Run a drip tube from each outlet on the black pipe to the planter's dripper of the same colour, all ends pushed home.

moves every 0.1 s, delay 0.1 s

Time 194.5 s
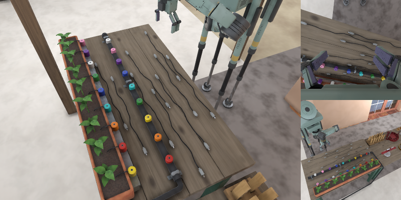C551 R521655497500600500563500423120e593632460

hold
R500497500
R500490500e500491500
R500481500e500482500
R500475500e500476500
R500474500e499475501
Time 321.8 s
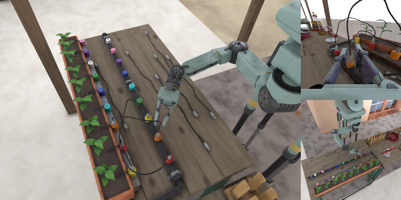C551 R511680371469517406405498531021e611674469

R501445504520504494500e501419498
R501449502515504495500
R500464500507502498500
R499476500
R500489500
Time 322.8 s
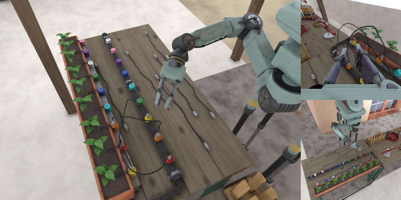C551 R512654372466543416407496536021e611637467

R498500501501499501500
R492501504504498503500
R484503507508496506500e484502498
R475506511512494509500e477504497
R465508515516493512500e467506494
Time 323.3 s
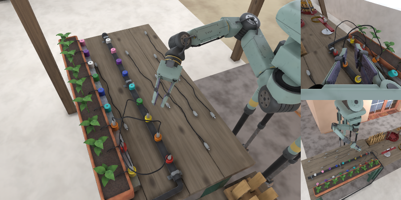C551 R509655374467546418406490533021e608637467

R457511520520492514500e462505491
R451513523522491514500e456505487
R445516527526491513500e452506483
R443519529527491511500e451506479
R443521532528492509500e450507475
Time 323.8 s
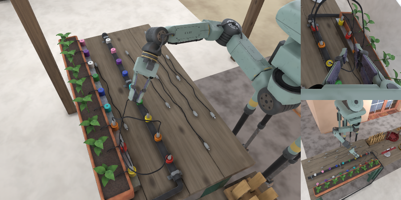C551 R483662386466568435409460506021e588641462

R446523533529493506500e453506472
R451524532528494503500e455506469
R458524531527495500500e458505467
R467523528525496498500e465506469
R475521525523497496500e470506470
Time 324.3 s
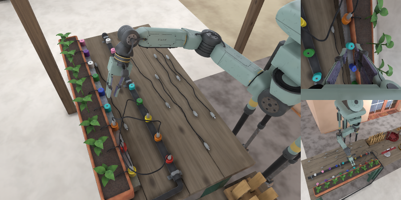C551 R459673402468589467412460474021e564644447

R482518520519498495500e473505472
R488514515514499495500e482504478
R493509510510499496500e488502484
R497505507507499498500e493501491
hold
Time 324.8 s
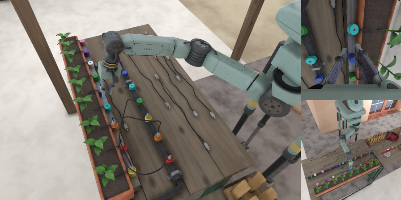C551 R452681410477597491411475462021e551647434

R500501501
hold
hold
B500499500
B499495500
B498490500
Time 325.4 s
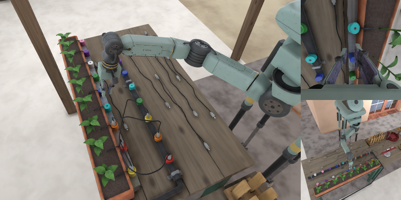C551 R452681410477597492411476462021e551647433

B498485500
B497479500
B496474500
B495469500
B495466500
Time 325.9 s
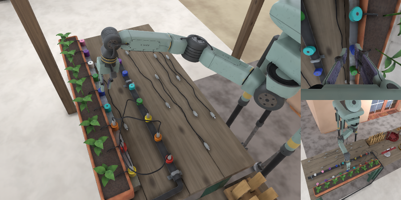C551 R449681420477597492411476462021e548647442

B495462500
B495460500
B494458500
B493455500
B493455500
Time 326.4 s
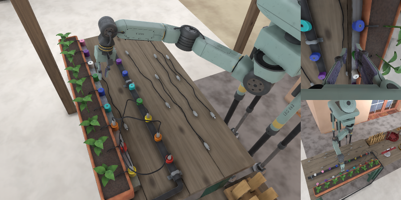C551 R443681439477597492411476462021e543647460

B493455500
B494456500
B494456500
B494457500
B494460500
